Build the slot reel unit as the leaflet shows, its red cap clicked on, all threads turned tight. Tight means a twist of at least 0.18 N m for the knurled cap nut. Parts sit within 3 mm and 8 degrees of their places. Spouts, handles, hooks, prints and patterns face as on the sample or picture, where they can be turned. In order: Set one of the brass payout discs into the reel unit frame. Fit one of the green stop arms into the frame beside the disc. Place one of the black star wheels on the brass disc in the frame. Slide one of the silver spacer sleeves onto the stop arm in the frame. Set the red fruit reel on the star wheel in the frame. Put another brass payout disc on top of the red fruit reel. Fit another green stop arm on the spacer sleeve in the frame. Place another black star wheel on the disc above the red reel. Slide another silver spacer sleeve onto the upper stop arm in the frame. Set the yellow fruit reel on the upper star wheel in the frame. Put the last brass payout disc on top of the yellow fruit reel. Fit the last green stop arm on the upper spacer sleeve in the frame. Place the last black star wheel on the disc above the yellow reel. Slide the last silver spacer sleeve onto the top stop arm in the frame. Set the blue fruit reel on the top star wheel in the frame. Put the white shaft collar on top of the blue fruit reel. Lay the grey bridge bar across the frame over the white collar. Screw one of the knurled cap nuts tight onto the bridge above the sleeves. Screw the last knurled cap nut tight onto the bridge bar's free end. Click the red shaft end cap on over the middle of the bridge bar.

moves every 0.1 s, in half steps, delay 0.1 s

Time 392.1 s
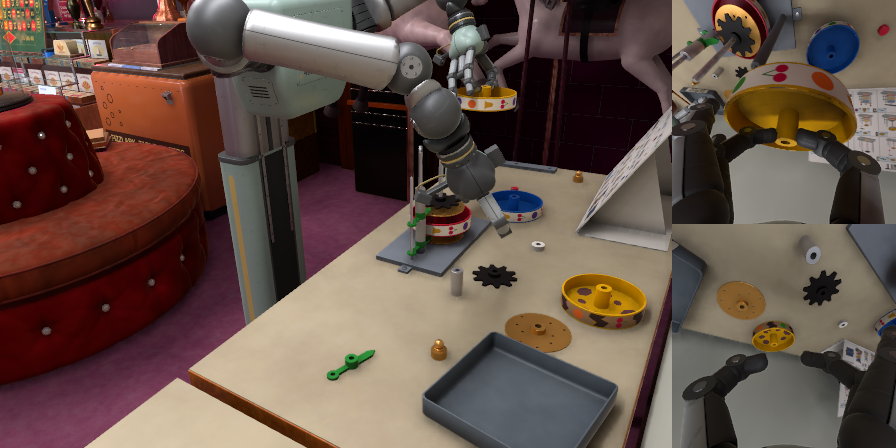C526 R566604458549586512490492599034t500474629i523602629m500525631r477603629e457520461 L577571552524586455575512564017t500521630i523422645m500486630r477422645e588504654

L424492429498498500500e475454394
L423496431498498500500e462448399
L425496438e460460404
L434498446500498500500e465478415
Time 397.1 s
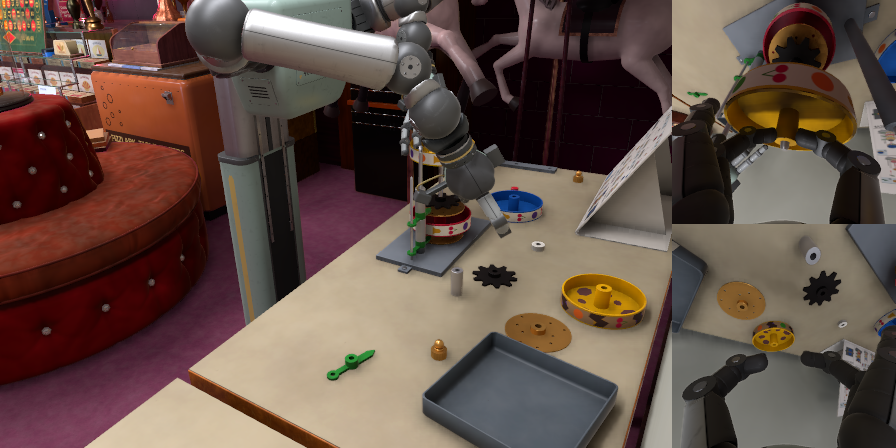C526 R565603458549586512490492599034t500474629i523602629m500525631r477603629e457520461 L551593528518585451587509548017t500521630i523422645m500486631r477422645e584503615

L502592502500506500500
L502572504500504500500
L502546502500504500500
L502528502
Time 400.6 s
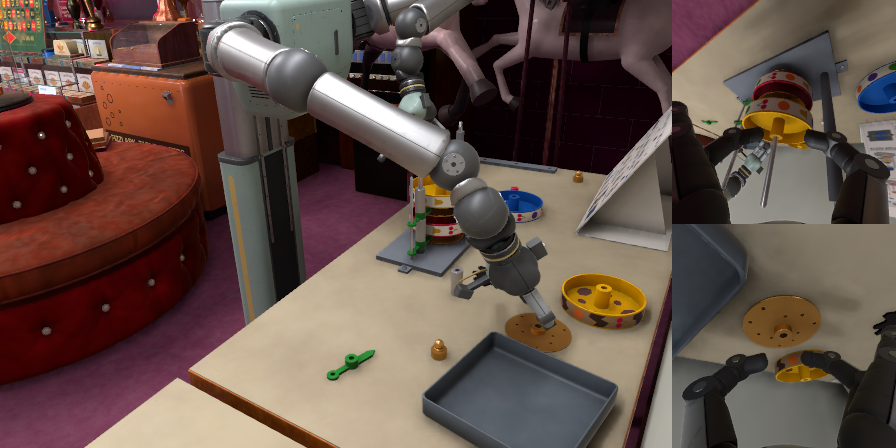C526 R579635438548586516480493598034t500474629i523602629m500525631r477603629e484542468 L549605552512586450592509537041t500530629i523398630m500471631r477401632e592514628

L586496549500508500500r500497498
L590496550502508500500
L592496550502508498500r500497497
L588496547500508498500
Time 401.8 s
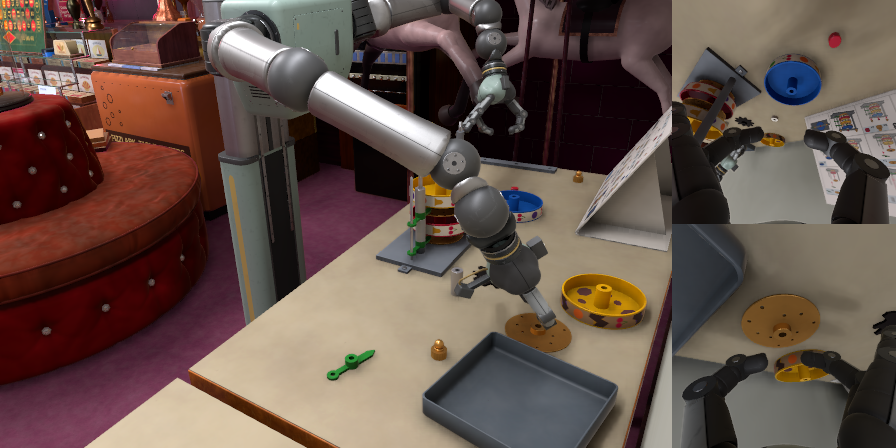C526 R579635438548586516480493598034t500474629i523602629m500525631r477603629e484542468 L599604579503586450597508521041t500530629i523397629m500471631r477397629e583528688

hold
hold
hold
hold
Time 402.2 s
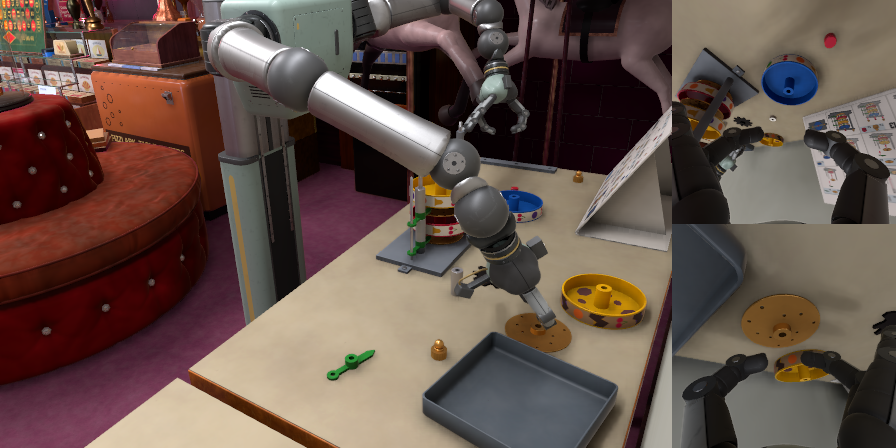C526 R579635438548586516480493598034t500474629i523602629m500525631r477603629e484542468 L599604579504586450597508521041t500530629i523397629m500471631r477397629e582528688

L498498500
L496498498
hold
R498498502
hold
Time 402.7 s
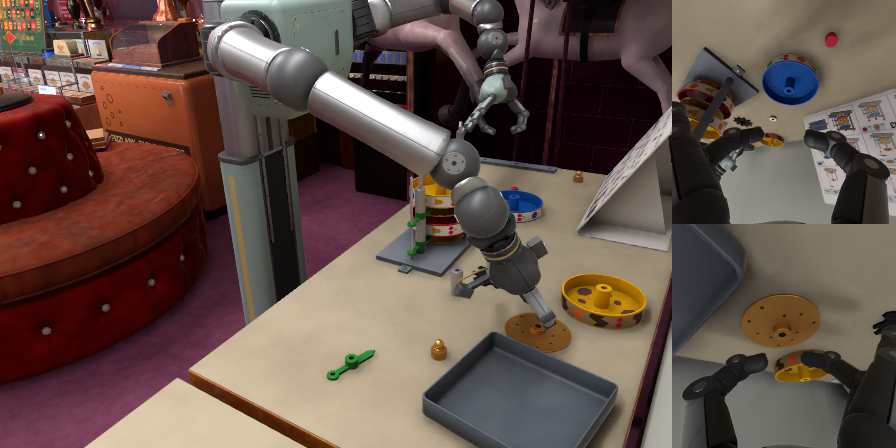C526 R579635438548586516480493598034t500474629i523602629m500525631r477603629e484542468 L599604579504586450597508521041t500530629i523397629m500471631r477397629e583528688

hold
L491490493
L479478484
L468468475500498500500
L456458468500496500500
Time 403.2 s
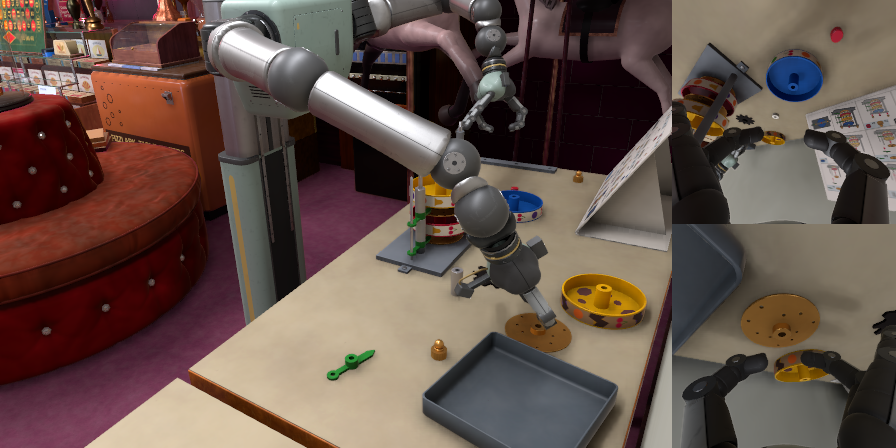C526 R579635439548586516480493598034t500474629i523602629m500525631r477603629e484542468 L597601576504586450597508522041t500530629i523397629m500471631r477397629e583527686

L447446456500494500500e518464455
L440440449500494500500e519452443
L433440442500494500500e518446429
L431446438500494500500
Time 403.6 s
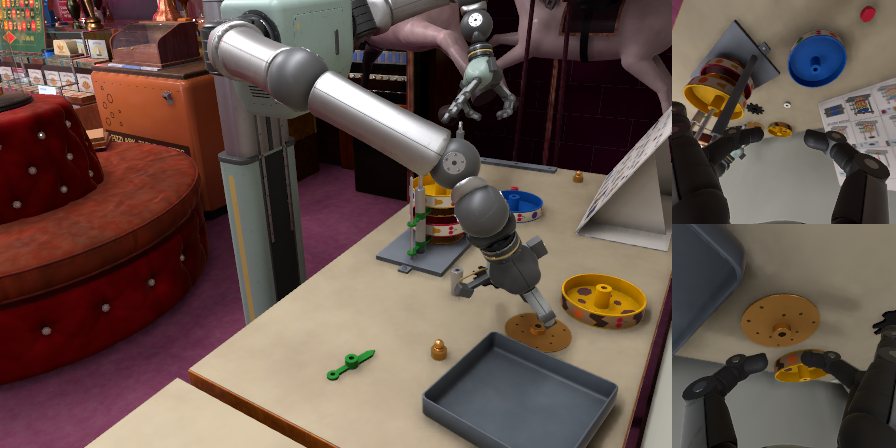C526 R579635439548586516480493598034t500474629i523602629m500525631r477603629e484542468 L585589566506586450596508526041t500530629i523397629m500471631r477397629e586520678

L431454432498494502500
L428462428498494502500
L430472428500494500500e505452394
L428476424500496500500e495452387
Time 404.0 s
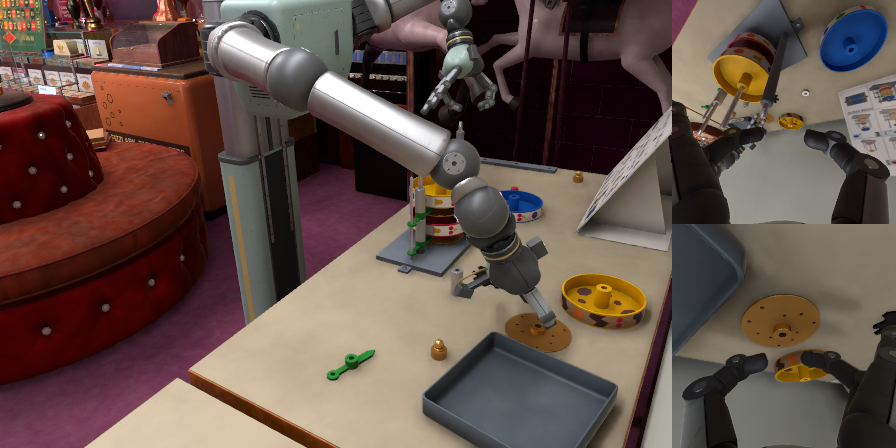C526 R579635438548586516480493598034t500474629i523602629m500525631r477603629e484542468 L570580551508586450595509530041t500530629i523397629m500471631r477397629e589509659

L430480424498496502500e489462393
L436484430498494502500
L447486441
L456492454500496500500
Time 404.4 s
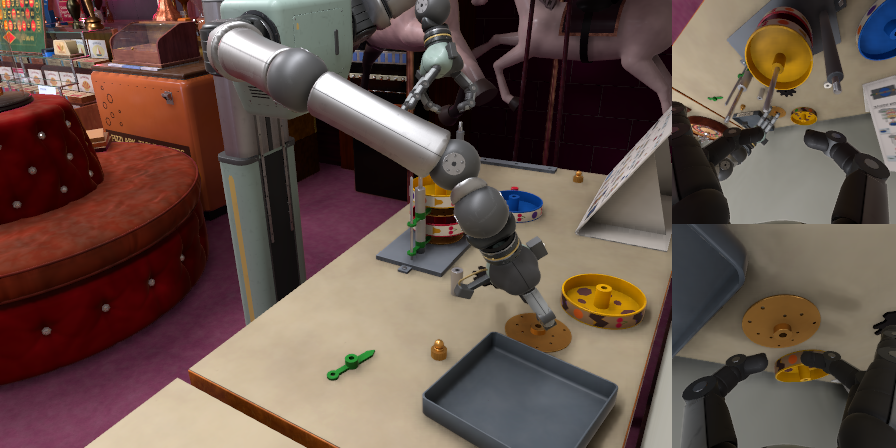C526 R579635438548586516480493598034t500474629i523602629m500525631r477603629e484542468 L556577534510586450594509534041t500530629i523397629m500471631r477397629e587499635

L470512471
L485532487
L496554500498500500500e510530479
L502572504e514540481
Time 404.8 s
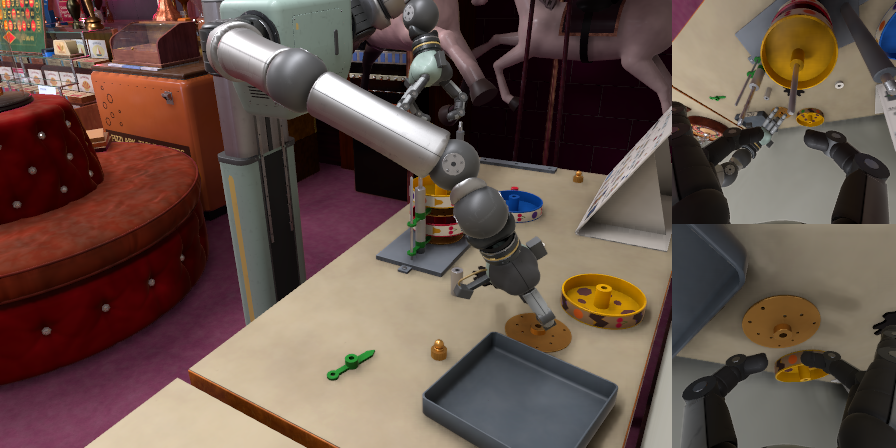C526 R579635438548586516480493598034t500474629i523602629m500525631r477603629e484542468 L551581528511586450593509536041t500530629i523397629m500471631r477397629e585499623

L500586504e516554477
L500592504e518562479
L500582504e514558481
L500566504e511548487
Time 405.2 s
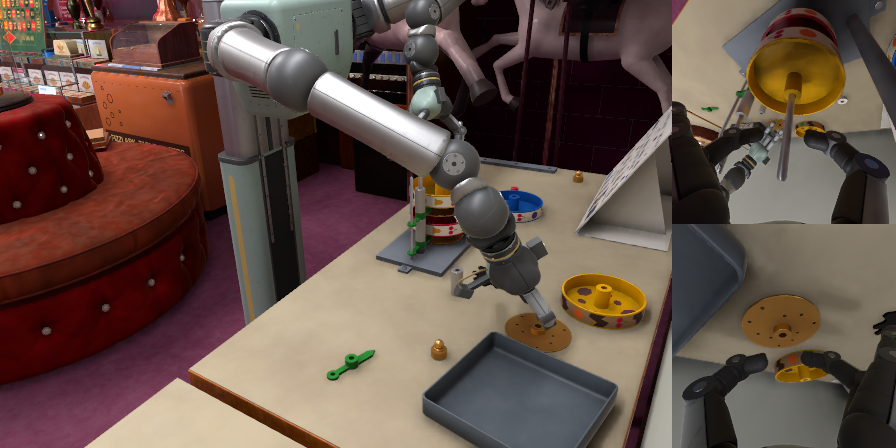C526 R579635438548586516480493598034t500474629i523602629m500525631r477603629e484542468 L551600528511586450593509536041t500530629i523397629m500471631r477397629e588509618

L500546504
L500528504
L498512504
L500502502
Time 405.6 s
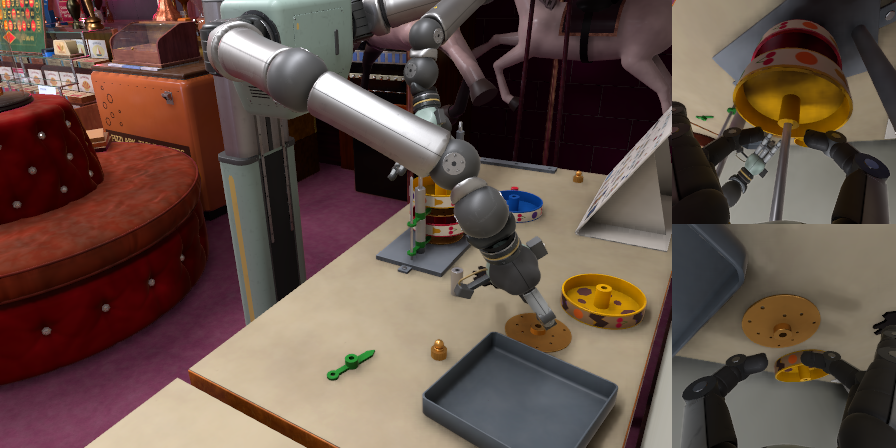C526 R579635438548586516480493598034t500474629i523602629m500525631r477603629e483542468 L551610529511586450593509535041t500530629i523397629m500471631r477397629e589517616

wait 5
L500498504
hold
L500498504
hold
hold
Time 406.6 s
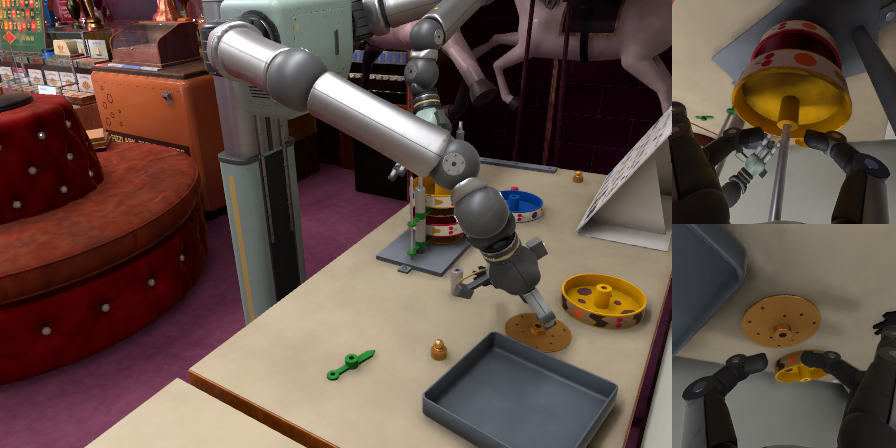C526 R579635438548586516480493598034t500474629i523602629m500525631r477603629e483542468 L551610529511586450593509535041t500530629i523397629m500471631r477397629e590517616

L500510502
L500522502500498500500
L500524502
L500518502
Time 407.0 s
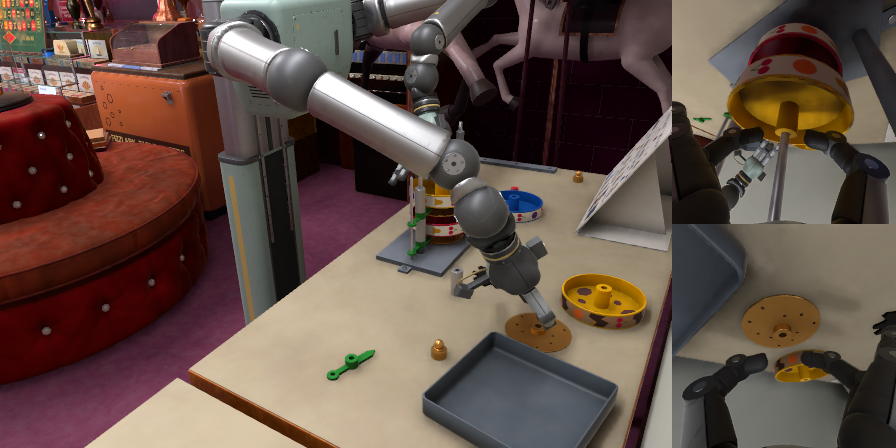C526 R579635438548586516480493598034t500474629i523602629m500525631r477603629e483542468 L551613529511586450593509536041t500530629i523397629m500471631r477397629e590519615

L500508502
L498502504
hold
hold
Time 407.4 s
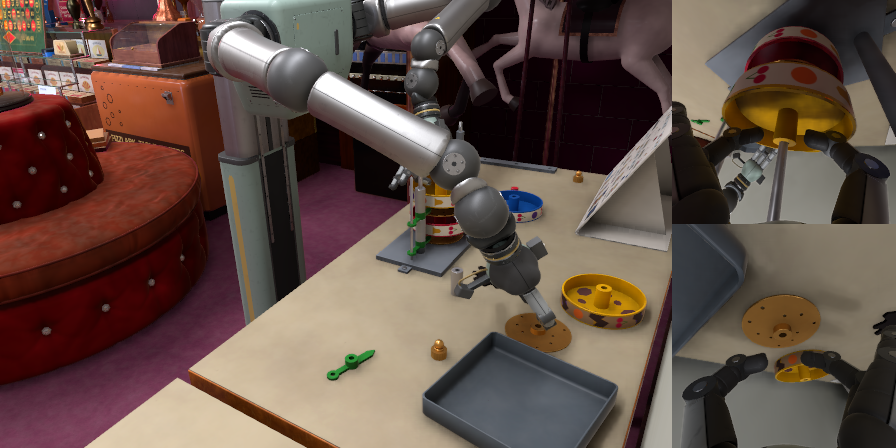C526 R579635438548586516480493598034t500474629i523602629m500525631r477603629e483542468 L551615529511586450593509536041t500530629i523397629m500471631r477397629e590521615

Lt500498500m500502500
Lt500495500m500505500
Lt500495500
Lm500505500
Lt500497500m500505500
Lm500505500
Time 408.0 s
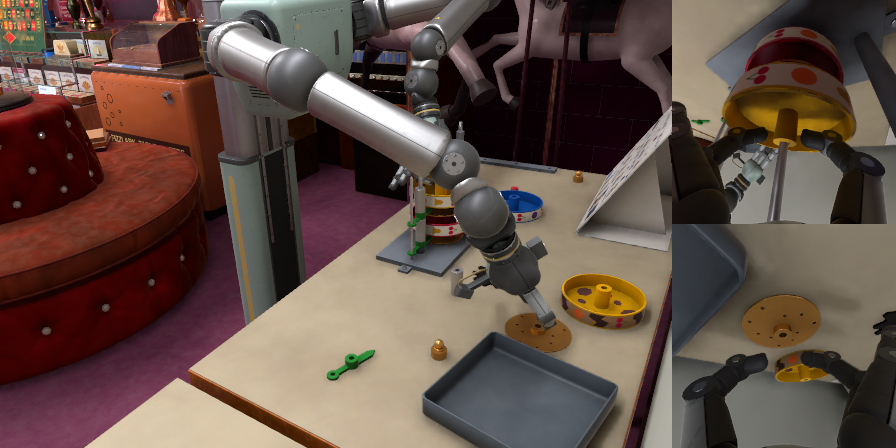C526 R579635438548586516480493598034t500474629i523602629m500525631r477603629e483542468 L551615529511586450593509536032t500526629i523397629m500476630r477397629e590521615

Lt500497500m500505500
Lt500497500m500505500
Lt500496500m500505500
Lt500496500m500505500
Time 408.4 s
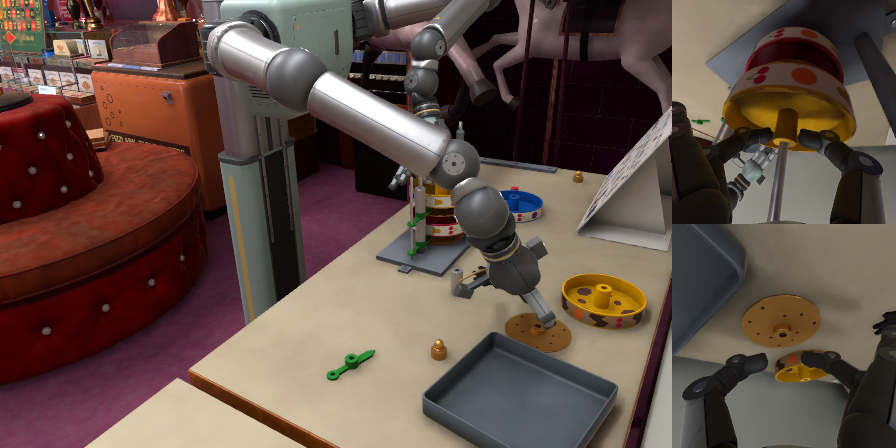C526 R579635438548586516480493598034t500474629i523602629m500525631r477603629e483542468 L551615529511586450593509536024t500524629i523397629m500482630r477397629e590521615

Lt500496500m500505500
Lt500496500m500499500
Lt500497498i500501501m500506497r500501501
Lt500490494i500505504m500517490r500505504
Lt500485489i500506505m500526481r500506505
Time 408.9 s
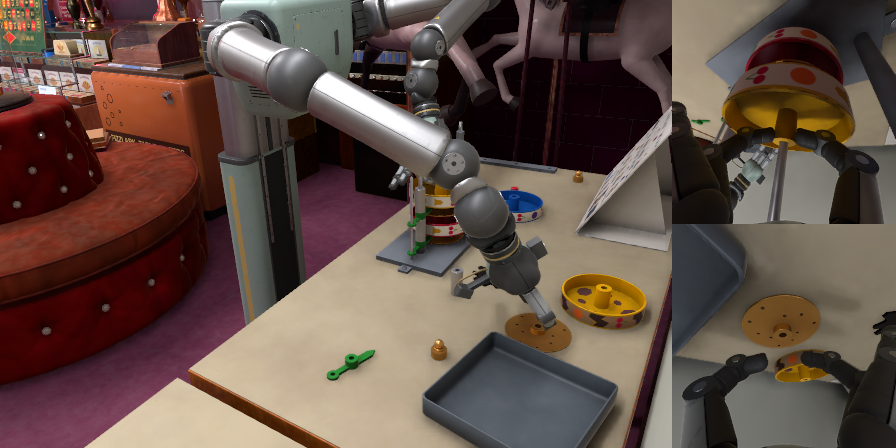C526 R579635438548586516480493598034t500474629i523602629m500525631r477603629e483542468 L551615529511586450593509536019t500520630i523398630m500484631r477398629e590521615

Lt500483488i500506505m500528479r500506505
Lt500484490i500506505m500525483r500506505
Lt500488493i500506505m500520489r500506505
Lt500491495i500507505m500516492r500507505
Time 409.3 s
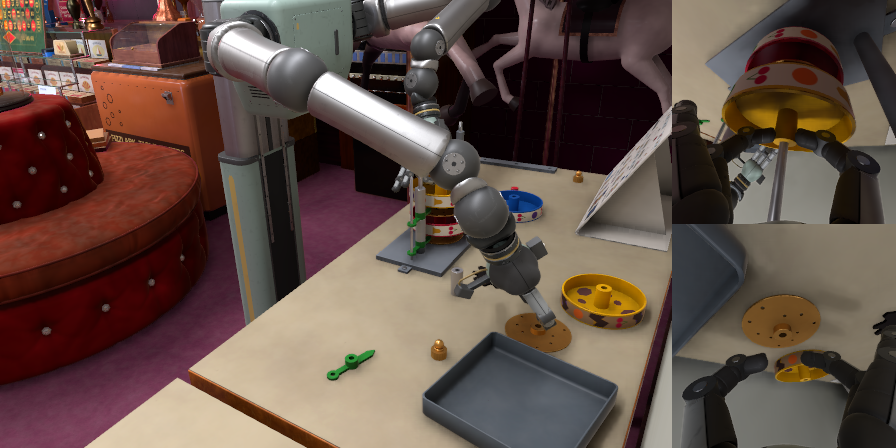C526 R579635438548586516480493598034t500474629i523602629m500525631r477603629e483542468 L551615529511586450593509536018t500520630i523405635m500484631r477405635e590521615

Li500507504r500507504
Lr500507504
Li500505503r500507504
L500498502498504500500i500507504r500507504
L500498502498506500500i500507504r500507504
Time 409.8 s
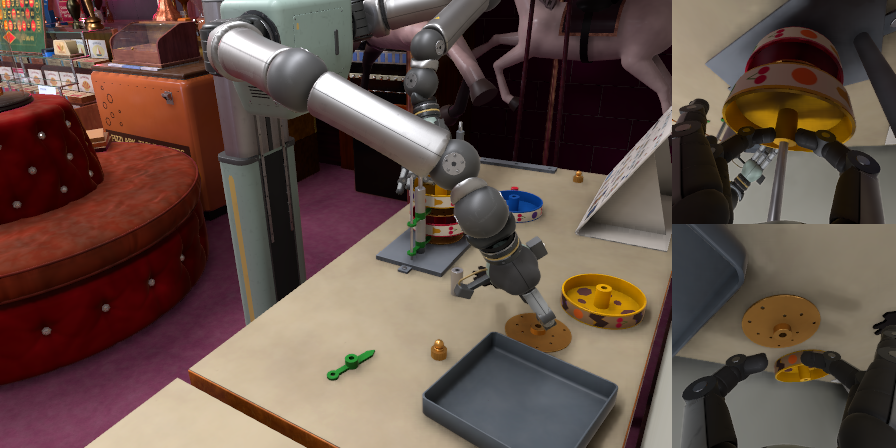C526 R579635438548586516480493598034t500474629i523602629m500525631r477603629e483542468 L551615529511586450593509536018t500520630i523413641m500484631r477414641e590521615

L502498502500506500500
L502498502500508500500
L500498502500508500500t500490494m500517490
L500498502500506500500t500488493i500501500m500520488
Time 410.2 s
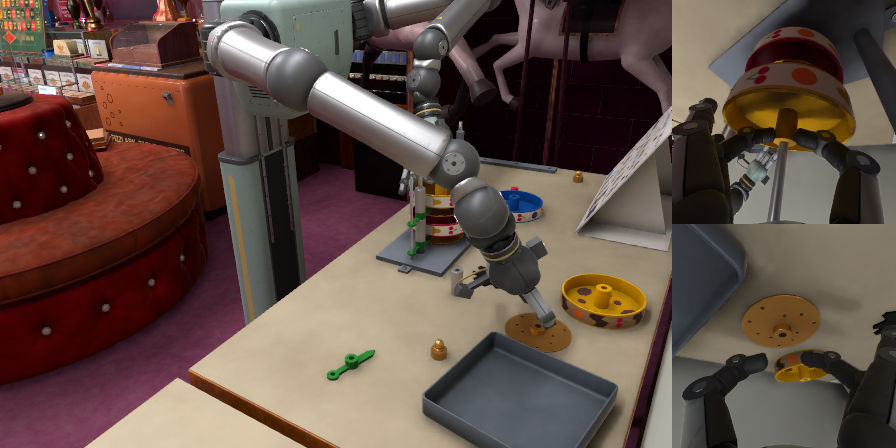C526 R579635438548586516480493598034t500474629i523602629m500525631r477603629e483542468 L551615529509586449595509531018t500521630i523420644m500484631r477420645e591522617

L500498502500504500500m500519489r500501500
Lt500491495i500502501m500516492
Li500502501
Lr500501500
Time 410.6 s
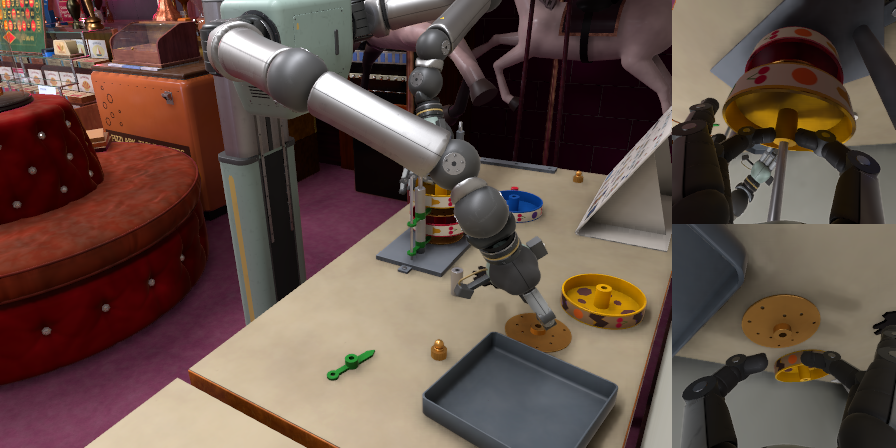C526 R579635438548586516480493598034t500474629i523602629m500525631r477603629e484542468 L551615529507586449596509528018t500521630i523421645m500485631r477422645e591522618

R498494504 Lt500493496i500501500m500512494
R498484504 Lt500497499i500499500m500504498
R500476504 Lt500501500m500499500r500499500
hold
R498500504 L500500502t500502500m500499500
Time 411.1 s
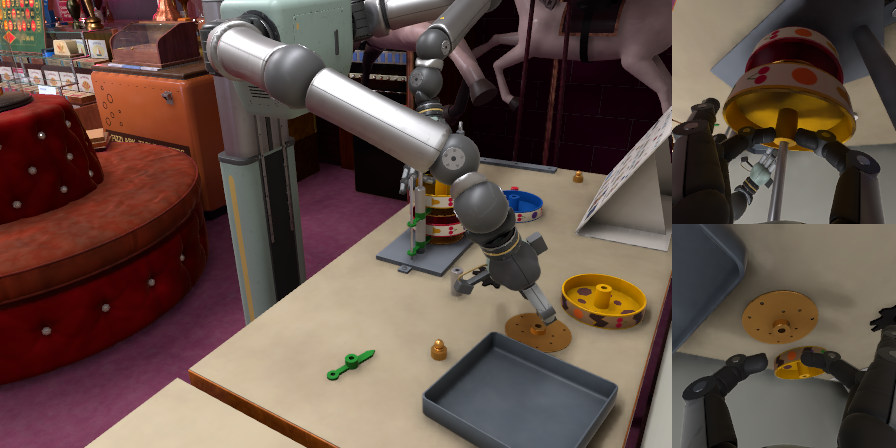C526 R579633438548586516480493598034t500474629i523602629m500525631r477603629e483540468 L551615529507586449596509528019t500521630i523421645m500484631r477423645e591522618

R498512504 Lm500499500
R500516502 L500498502t500504500m500497500
L500486504t500506500i500492496m500491500r500492496
R498502504 L497472508t500508499i500485491m500488499r500486492
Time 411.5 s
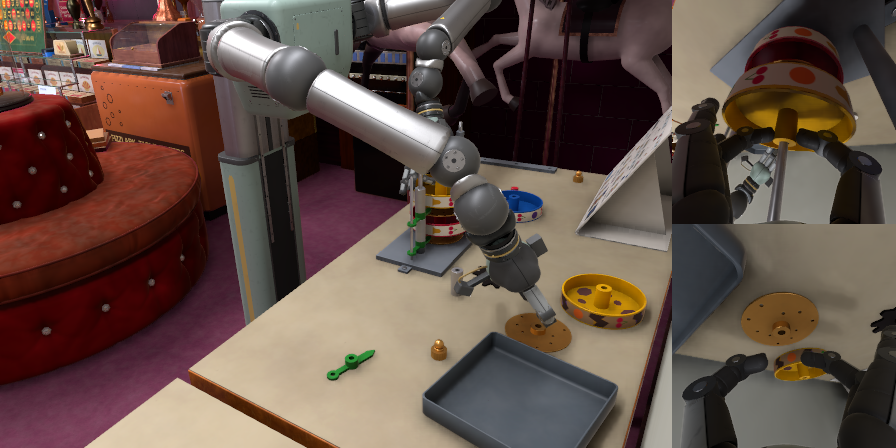C526 R579635439548586516480493598034t500474629i523602629m500525631r477603629e483541468 L552615529507586449596509528022t500523630i523421645m500482631r477422645e591522618

L492466521t500507499i500485490r500486492e499474516
L487468537t500504500i500490493m500495499r500487491e502474526
L487474559t500502500i500491493r500489491e506480543
L492480578i500492493r500491493e511484563
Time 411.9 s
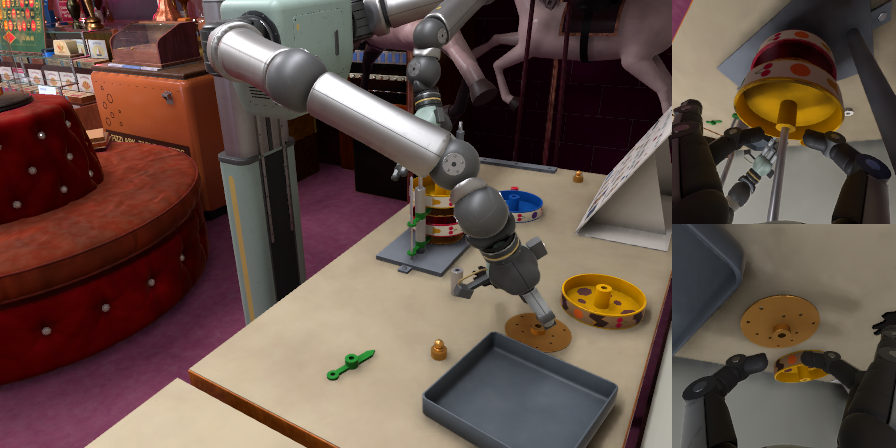C526 R579635439548586516480493598034t500474629i523602629m500525631r477603629e483542468 L550609533507586449596509528040t500530629i523406636m500471631r477407637e591517621

L514492599502500500500i500493494r500494495e514498594
L539492608498500500500t500506500e516510628
R503494508 L555494593498502502500t500503500e507520637
L568496574500502500500t500501500r500497497e497524638
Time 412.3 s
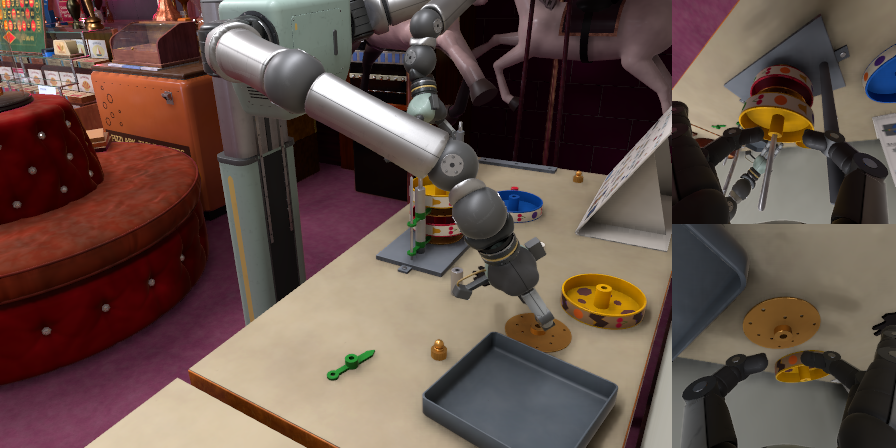C526 R579635439548586516480493598034t500474629i523602629m500525631r477603629e483542468 L552606551506586449596509527040t500529629i523398630m500471630r477399631e593515640

L579496559502504498500r500496496
L586494549r500496496
L589494545502502500500
L593494546502502500500
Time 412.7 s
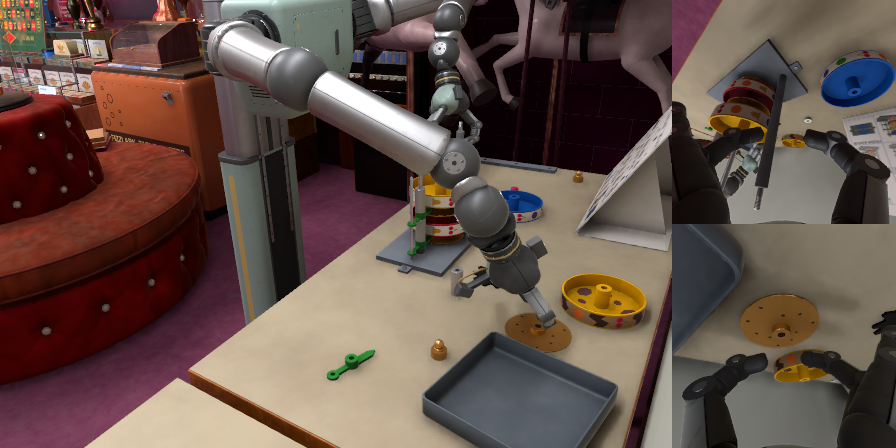C526 R579635439548586516480493598034t500474629i523602629m500525631r477603629e483542468 L569605565505586449597508524041t500531629i523398629m500471630r477401632e590521669

L591494544500504498500
L585494539e478506542
L572496532502502498500e488504527
L558496527e493506513
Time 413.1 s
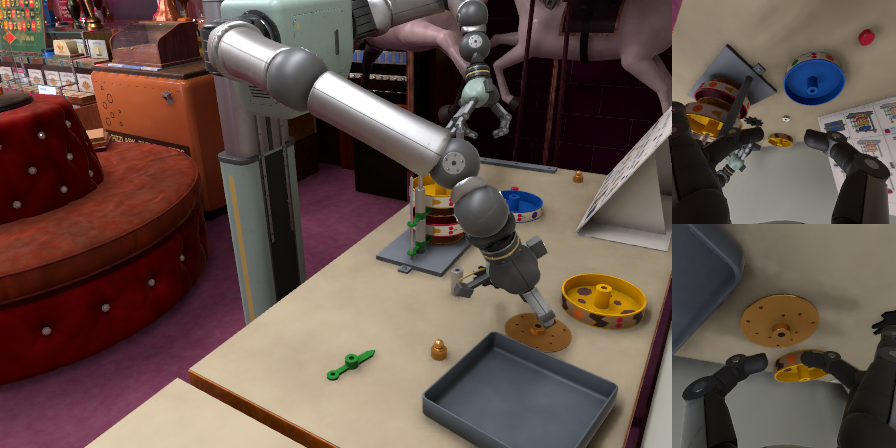C526 R579635439548586516480493598034t500474629i523602629m500525631r477603629e483542468 L589604574504586449597508522041t500531629i523398629m500471630r477401632e584525684

L541498519e495502508
L523498514
L509496507
L502498502500500500500
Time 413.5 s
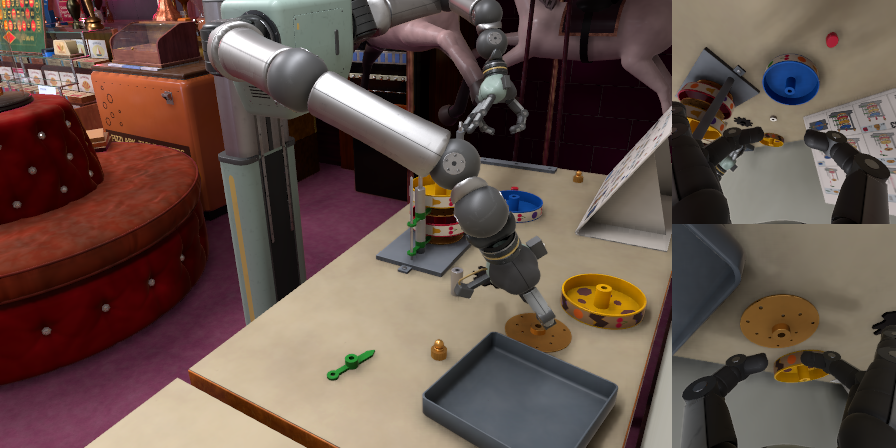C526 R579635439548586516480493598034t500474629i523602629m500525631r477603629e483542468 L599604579504586450597508521041t500531629i523398629m500471630r477401632e582526688

hold
L498498500
hold
hold
hold
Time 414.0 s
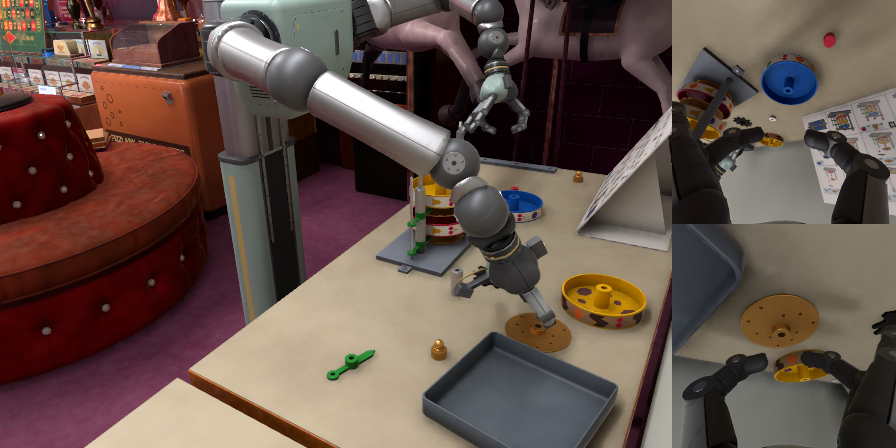C526 R579635439548586516480493598034t500474629i523602629m500525631r477603629e483542468 L600603579504586450597508521041t500531629i523398629m500471630r477401632e582526688

hold
L496498500
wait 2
L498500500
hold
R498500502
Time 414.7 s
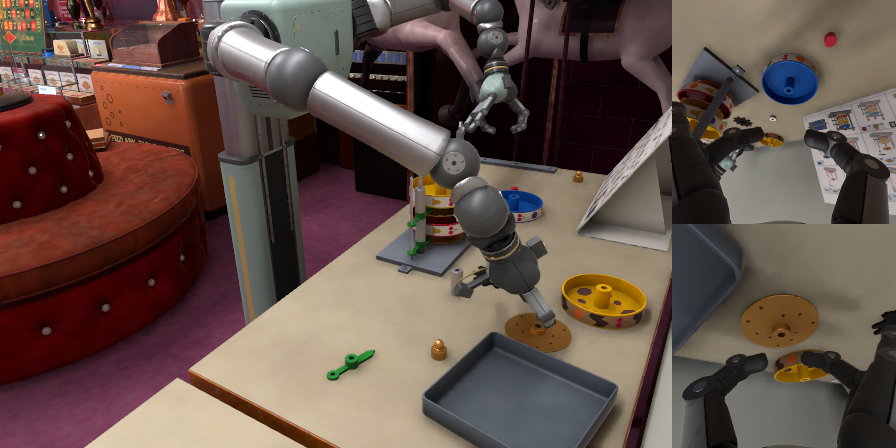C526 R579635439548586516480493598034t500474629i523602629m500525631r477603629e483542468 L599603579504586450597508521041t500531629i523398629m500471630r477401632e582526687

R502510504
R506524504
R508534505
R506536504
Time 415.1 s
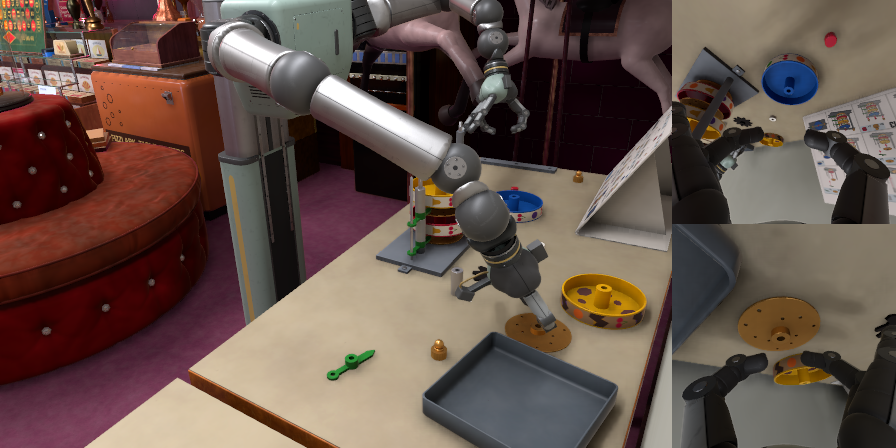C526 R580638439548586516480493598034t500474629i523602629m500525631r477603629e485544469 L599604579504586450597508521041t500531629i523398629m500471630r477401632e583526687

R502530504
R500522504
R498510502
R496502500
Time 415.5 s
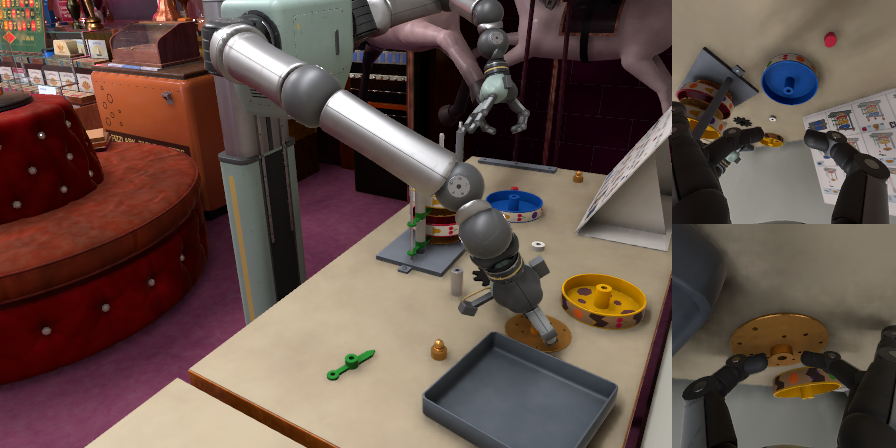C526 R581645440548586516480493598034t500474629i523602629m500525631r477603629e488550472 L599604579504586450597508521041t500531629i523398629m500471630r477401632e583526687

hold
hold
Rt500499500
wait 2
Rt500503501m500496500
Rt500504501m500495500
Rm500495500
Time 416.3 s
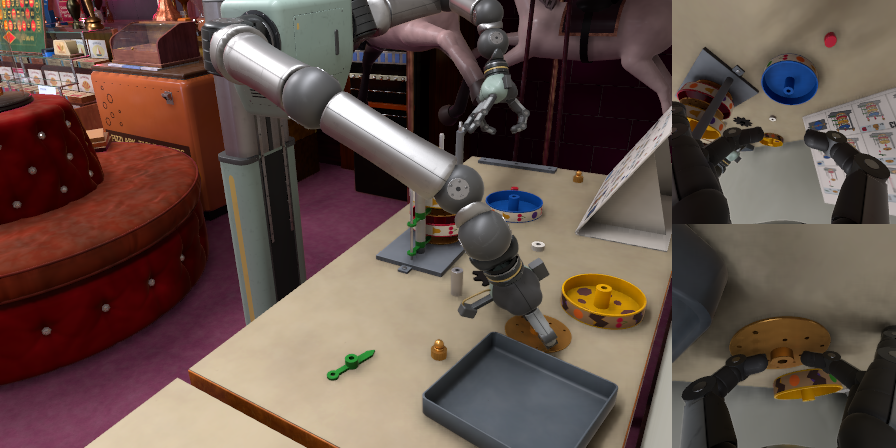C526 R581646439548586516480493598033t500474628i523602629m500525631r477603629e488550472 L599604579504586450597508521041t500531629i523398629m500471630r477401632e583526687

Rt500504500m500495500
Rm500495500
Rt500503500m500495500
Rt500503500m500501500
Rt500499499m500499499
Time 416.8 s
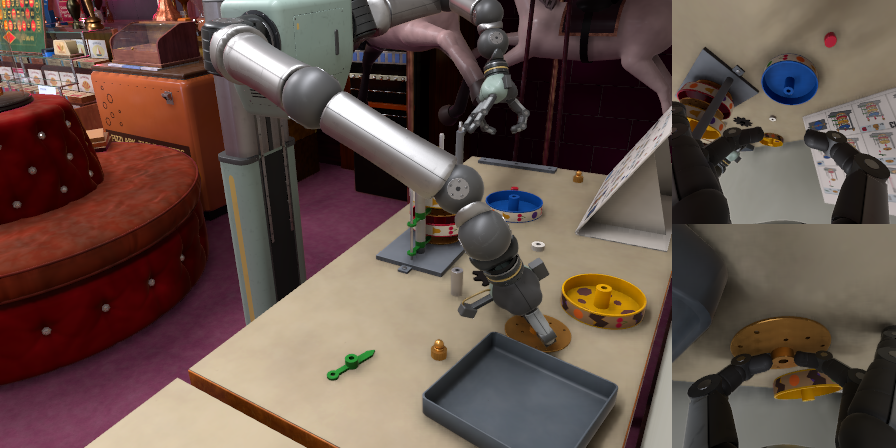C526 R581646439548586516480493598022t500480629i523602629m500519631r477603629e488550472 L599604579504586450597508521041t500531629i523398629m500471630r477401632e583526687

Rt500505497i500497502m500488494r500497502
Rt500512493i500494505m500477486r500494505
Rt500517490i500494505m500472481r500494505
Ri500494505m500474483r500494505
R498498502t500519489i500494505m500473483r500494505
Ri500494505r500493505
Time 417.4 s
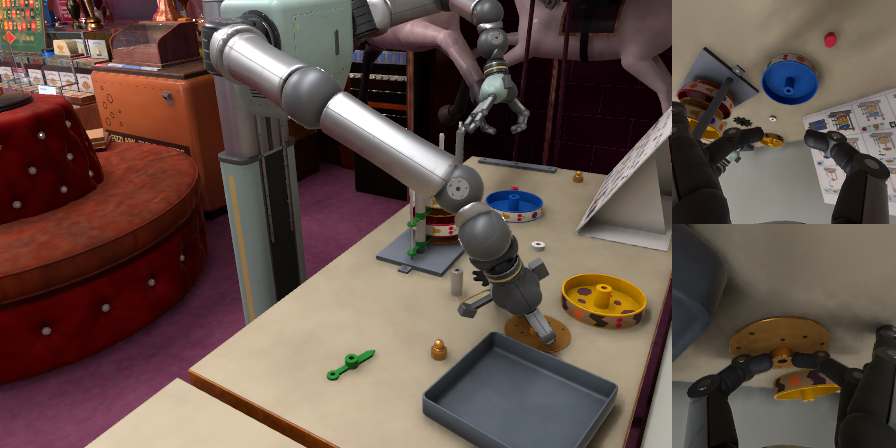C526 R581646440548586516480493598018t500479629i523599632m500515629r477597634e488550472 L599604579504586450597508521041t500531629i523398629m500471630r477401632e583526687

Ri500494505r500493504
Rt500519488i500494505m500474482r500493504
Ri500493505r500493504
R498494502i500492506r500493504
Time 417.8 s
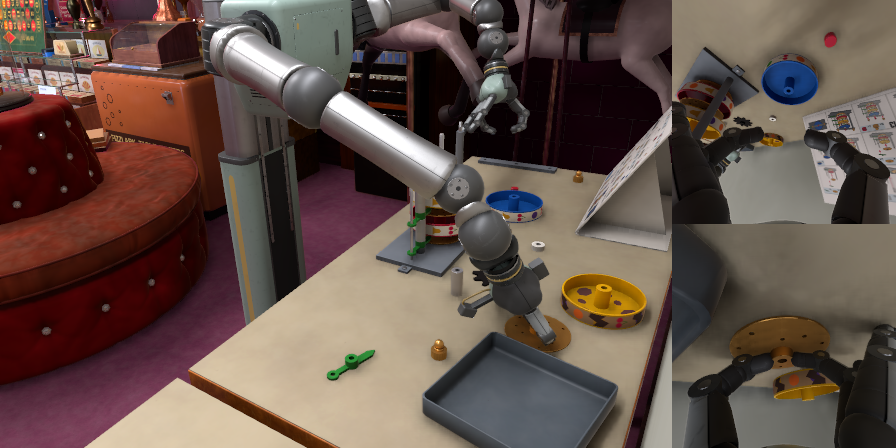C526 R581645440548586517480492598017t500480629i523597634m500515630r477588640e488550472 L599604579504586450597508521041t500531629i523398629m500471630r477401632e583526687

R498480500r500493504
R498462504
R497444514498502498500
R491430531500504498500e464438477
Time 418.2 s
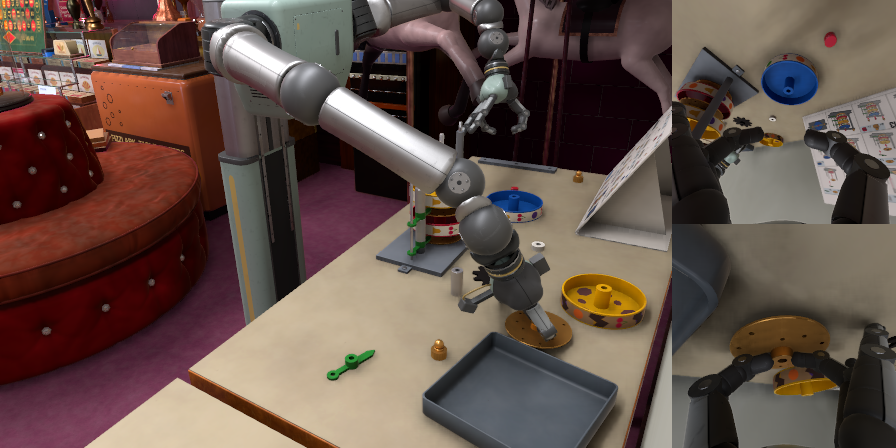C526 R581642440548586516480493598017t500480630i523591639m500515630r477581644e487547471 L600604578504587450597508521041t500531629i523398629m500471630r477401632e583526687

R486424553500504500500e456434476
R482426567500504500500e452444478
R482426573500506500500e455448484
R484424575502506500500
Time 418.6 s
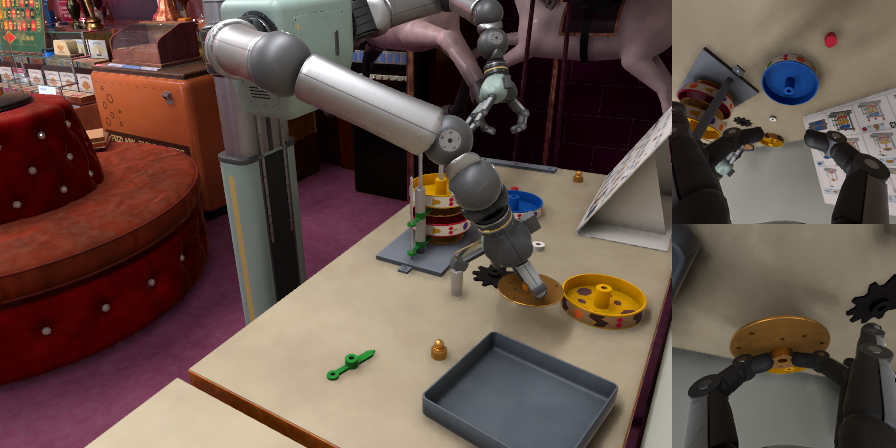C526 R578627450549586514483494598017t500480630i523589640m500515630r477580645e476534464 L599604579504586450597508521041t500531629i523398629m500471630r477401632e582526687

R484422577502506500500
R482426575502506500500
R484424575502504500500
R484422577500504500500
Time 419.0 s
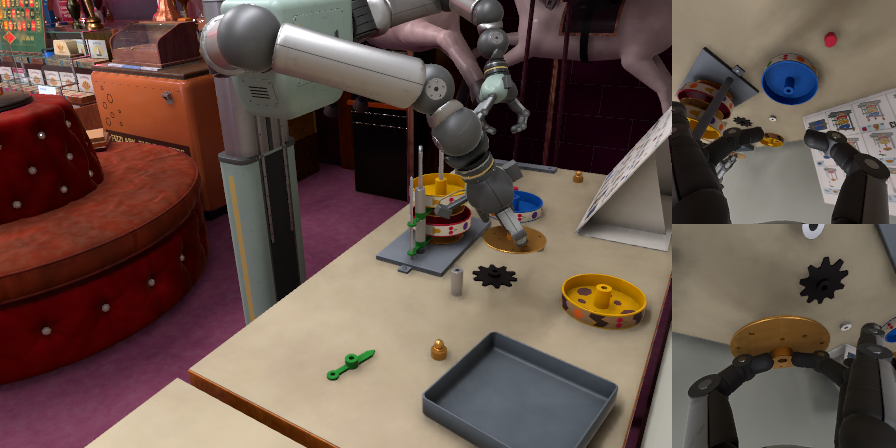C526 R574611466549586512488493599017t500480630i523589640m500515630r477580645e466524462 L599604579504586450597508521041t500531629i523398629m500471630r477401632e582526687

R484422577500506500500e489456507
R484422577502506500500
R484424575502506500500
R482424577500506500500
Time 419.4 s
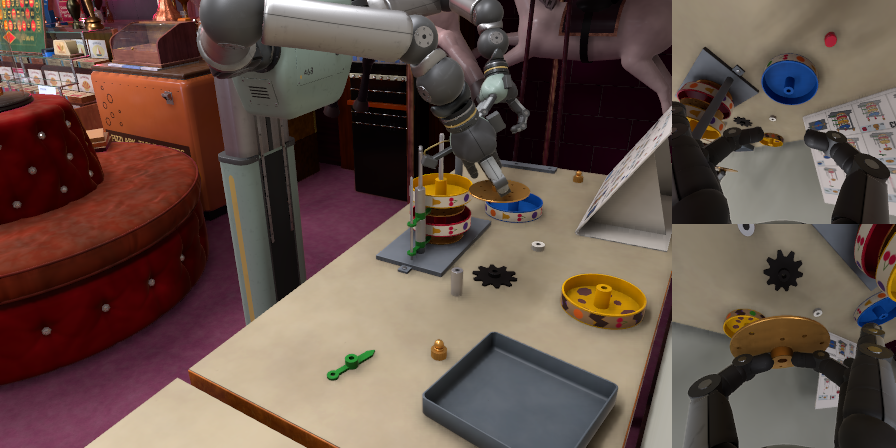C526 R571594482550586509493493600017t500480630i523589640m500515630r477580645e462515463 L599604579504586450597508521041t500531629i523398629m500471630r477401632e583526687

R479428579500504500500
R477436582502504502500
R471448588502506502500e512460519
R466458594500506500500e512460519
